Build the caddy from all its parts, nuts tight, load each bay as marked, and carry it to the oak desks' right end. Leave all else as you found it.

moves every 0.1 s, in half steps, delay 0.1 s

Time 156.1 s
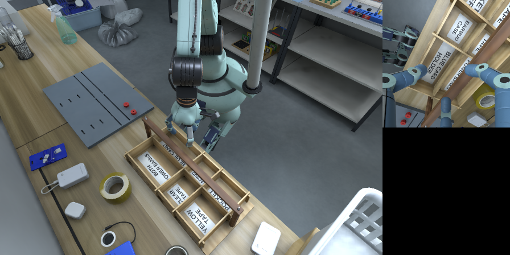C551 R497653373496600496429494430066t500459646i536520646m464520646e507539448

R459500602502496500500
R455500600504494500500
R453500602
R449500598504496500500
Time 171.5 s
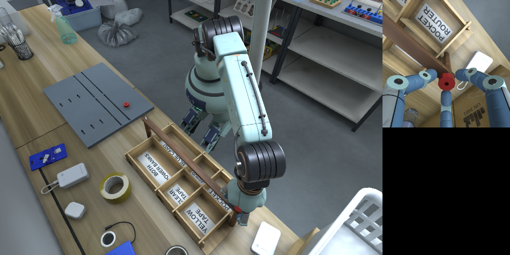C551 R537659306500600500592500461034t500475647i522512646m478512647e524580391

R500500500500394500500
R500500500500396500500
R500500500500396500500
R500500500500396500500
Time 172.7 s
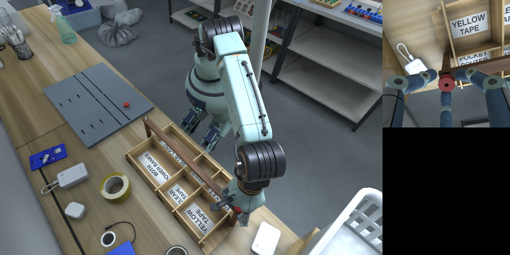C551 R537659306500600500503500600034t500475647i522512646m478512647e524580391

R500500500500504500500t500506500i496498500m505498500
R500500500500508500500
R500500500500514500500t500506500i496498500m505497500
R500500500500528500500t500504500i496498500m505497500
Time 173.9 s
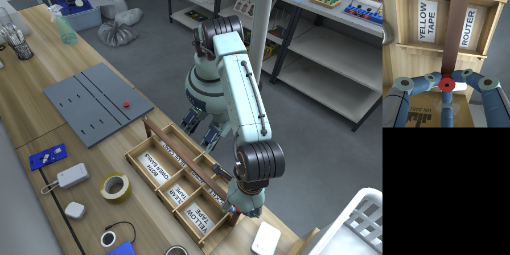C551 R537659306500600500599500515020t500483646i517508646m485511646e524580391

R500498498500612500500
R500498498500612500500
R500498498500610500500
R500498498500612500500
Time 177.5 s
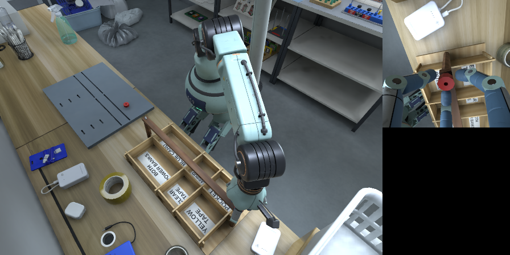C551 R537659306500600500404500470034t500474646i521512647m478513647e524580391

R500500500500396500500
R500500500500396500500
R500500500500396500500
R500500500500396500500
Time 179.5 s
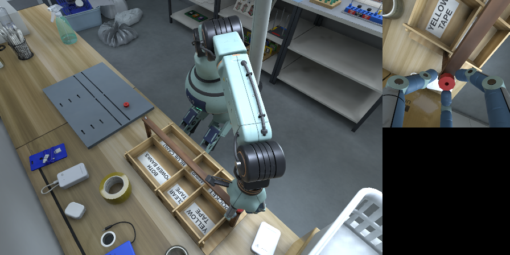C551 R537659306501600500550500587034t500475647i521512647m478513647e524580391

R500500500500402500500
R500500500500440500500
R500500500500478500500
hold
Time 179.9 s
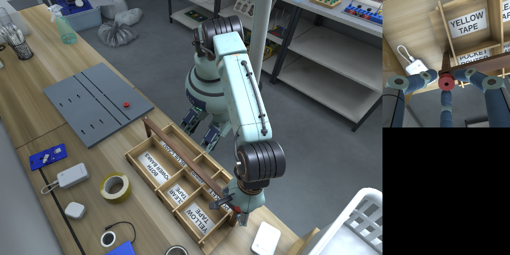C551 R537659306501600500505500600034t500475647i521512647m478512647e524580391

R500500500500500500500
hold
Rt500506500i495497500m504497500
R500502500500502500500
R500504500500506500500t500506500i495497500m505497500
R500504500500514500500t500504500i496498500m505498500
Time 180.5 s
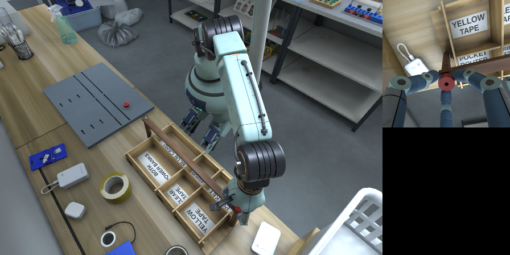C551 R537659306501600500506500600025t500480647i518510647m481510647e524580391

R500502500500528500500t500504498i496497498m505498498
R500502500500562500500t500507496i491495495m508495495
R500502500500594500500t500510495i487493493m512492493
R500500500502606500500i487494493m510492494
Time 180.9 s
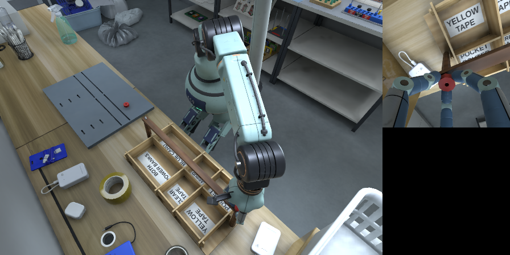C551 R537660306501600500548500588021t500482646i516509646m484510646e524580391

R500498500502610500500t500510496i486494493m512492494
R500498500500612500500t500512495i484493492m513491493
R502498500500610500500t500512494i484492491m514491492
R502498500500610500500
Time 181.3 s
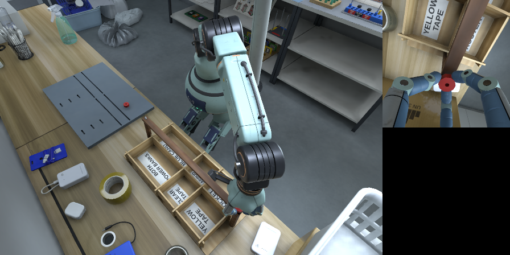C551 R537660306501600500597499524020t500483646i516509646m484509646e524580391

R502500500500610500500
R500498500500610500500
R500498498502612500500
R500498498502612500500
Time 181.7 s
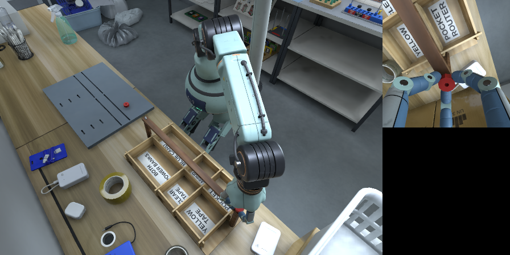C551 R537660307500600500589500455020t500482646i516509646m484509646e524580391

R500498498500612500500
R500498500500612500500
R502498500500610500500
R500498500500610500500
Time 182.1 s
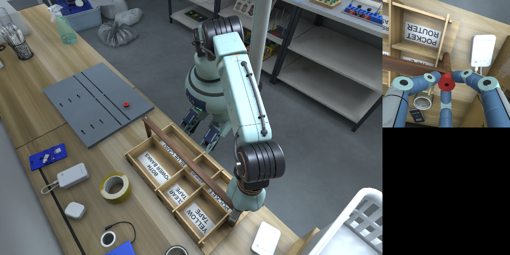C551 R537660306501600501526500404020t500482646i516509646m484509646e524580391

R500498500500610500500
R500498498500610500500
R500498498500610500500
R500498500500610500500
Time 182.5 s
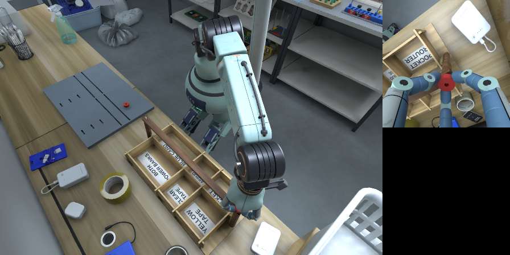C551 R537660306501600500448501415020t500482646i516509646m484508646e524580391

R500498500500612500500
R500498500500612500500
R500498500500612500500
R500498500502610500500
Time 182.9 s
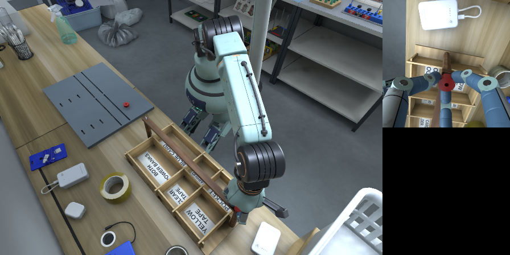C551 R537660306501600500402501481020t500482646i516509646m484509646e524580391

R500498500502610500500
R498498502500610500500
R498498502500610502500
R500498502502612500500
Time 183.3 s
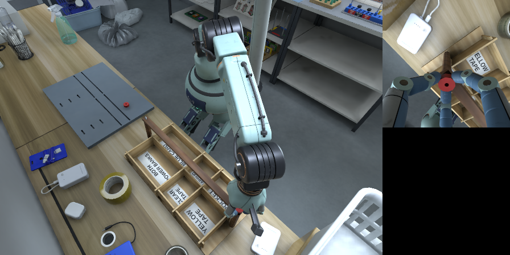C551 R537660306501600500419501559020t500482646i516508646m484508646e524580391

R500498502500604500500
R500498502500566500500
hold
R500498500500504500500
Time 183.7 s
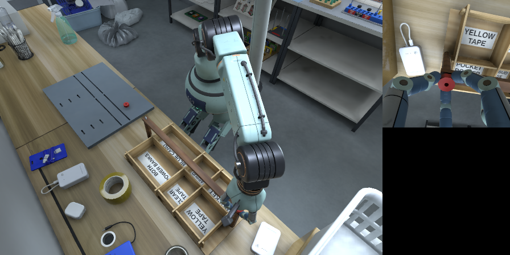C551 R537660306501600500467500594020t500482646i516508646m484508646e524580391

Rt500511495i486494493m511494495
Rt500509496i489495494m508495496
hold
hold
R500496502m509495495
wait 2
R500494502500494500500t500506497i491496496m507496497
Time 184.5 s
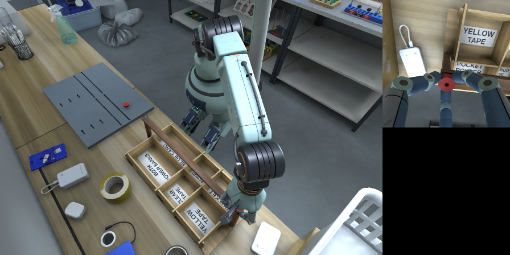C551 R537660306501600500467500594021t500482646i516509646m483509646e524580391

R500494502500480500500t500502499i497499499m502499499
R500494502500448500500t500499500i501500500m499501500
R500494500500416500500t500497500i503501500m498502500
R500496500500398500500t500496500i504502500m497503500
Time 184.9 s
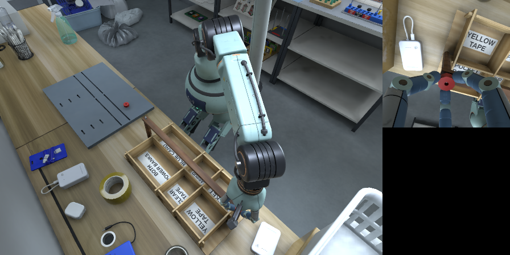C551 R537659306501600500435500576025t500480646i517511646m481509646e524580391

R500500500500394500500t500496500
R500502500500396500500t500497500i502501500
R498502500498396500500t500498500i502501500m499501500
R498500500498394500500
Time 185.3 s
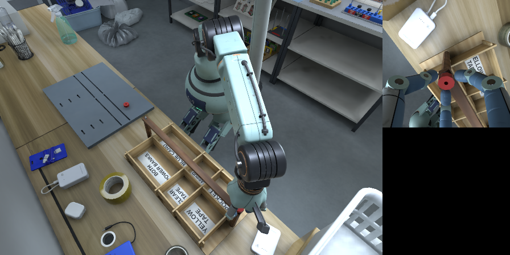C551 R537659306500600500400500498032t500476646i521512646m479512646e524580391

R500500500500396500500t500499500
R502500500500396500500m500501500
R500500500500396500500
R500500500500396500500
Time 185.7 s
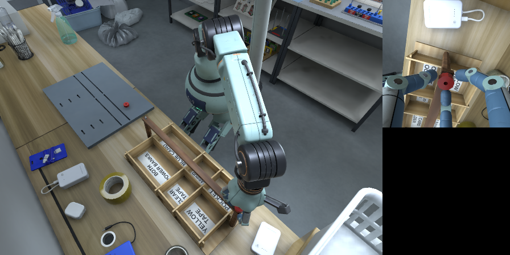C551 R537659306500600500424500435033t500475646i521513646m479512646e524580391

R500502500500398500500
R500500500500396500500
R500500500500396500500
R500500500500396500500
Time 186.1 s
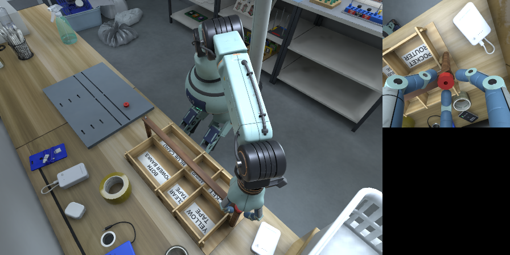C551 R537659306500600500500500400033t500475646i521513646m479512646e524580391

R500500500500394500500
R500500500500396500500
R500500500500396500500
R500500500500396500500
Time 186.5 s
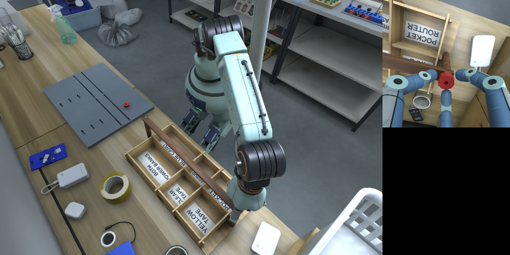C551 R537659306500600500571500429033t500475646i521513646m479512646e524580391

R500500500500396500500
R500500500500398500500
R500500500500396500500
R500500500500396500500
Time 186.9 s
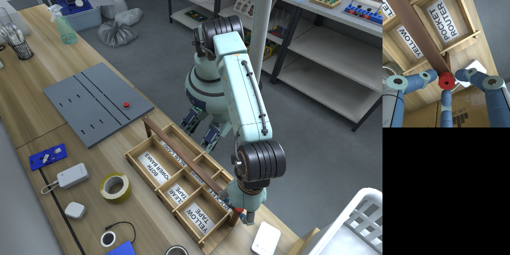C551 R537659306500600501600500499033t500475646i521513646m479512646e524580391

R500500500500396500500
R500500500498396500500
R500500500498394498500
R500500500500396500500
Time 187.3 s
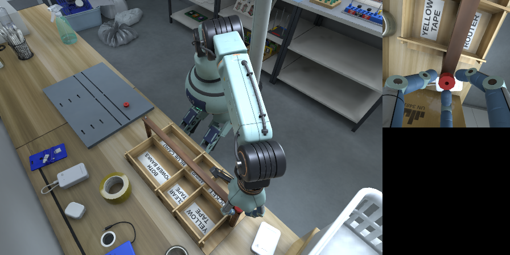C551 R537659306501600500578499563033t500475646i521513646m479512646e524580391

R500500500500396500500
R500500500500396500500
R500500500500402500500
R500500500500438500500
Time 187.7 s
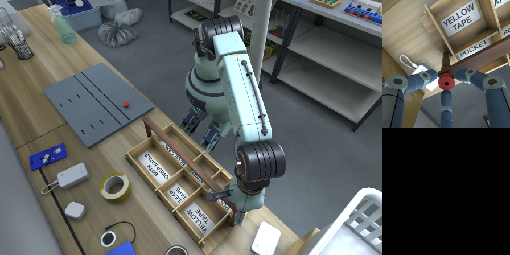C551 R537659306500600501514499599033t500475646i521513646m479512646e524580391

hold
hold
hold
hold
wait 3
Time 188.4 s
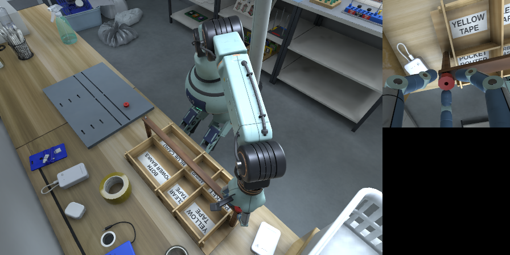C551 R537659306500600501505499600033t500475646i521513646m479512646e524580391

R500504500500502500500t500504500i496498500m504498500
R500504500500506500500
R500504500500514500500t500504500i496498500m504498500
R500502500500528500500t500504500i496497500m504497500
R500500500500560500500t500504500i496497500m501499500
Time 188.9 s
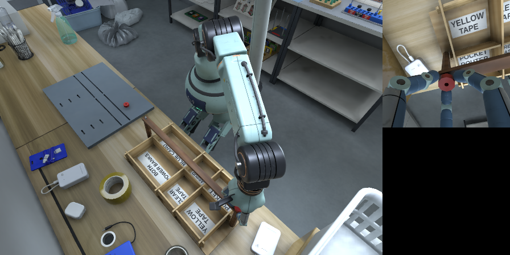C551 R537660306500600501513499599025t500479646i518511647m482511647e524580391

R500500500500592500500t500502499i497498498m503497498
R500500500500608500500t500506497i491495495m510493495
R500500500500612500500t500511494i485493491m515491491
R500498500500610500500i484493492m515491492
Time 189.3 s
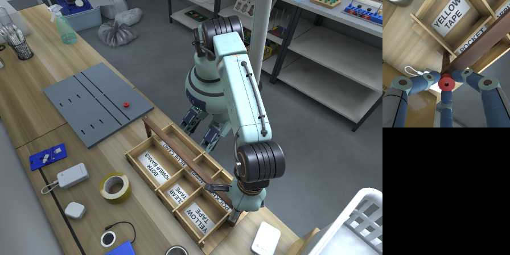C551 R537660306501600500572499570021t500482646i517508646m484510646e524580391

R500498500502610500500
R500498500502610500500
R500498500500610500500
R500498500500612500500m513492493
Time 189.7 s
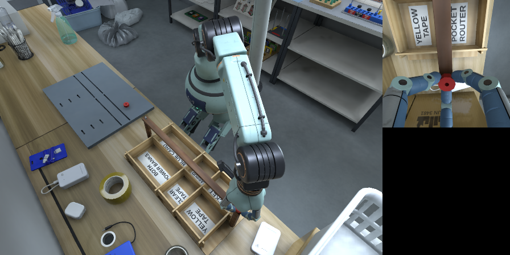C551 R537660306501600500599499484020t500482645i517508646m485509646e524580391

R500498500500610500500
R500498500502610500500
R500498500502612500500
R500498498500612500500
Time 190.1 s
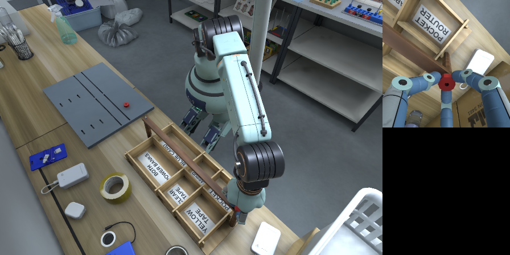C551 R537660306501600501556500417020t500482645i517508646m485509645e524580391

R500498498500612500500
R500498500500610500500
R500498500500610500500
R502498500500612500500i484495492m514494493
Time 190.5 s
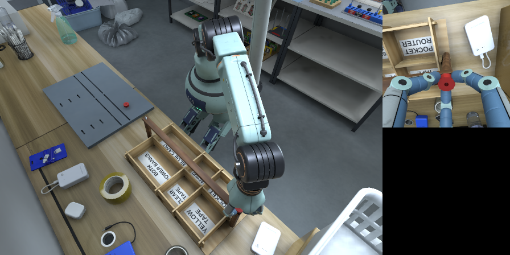C551 R537660306501600500487500401020t500482646i517508646m484509646e524580391

R500498500500612500500
R500498498502610500500
R500498498502612500500
R500498500500612500500
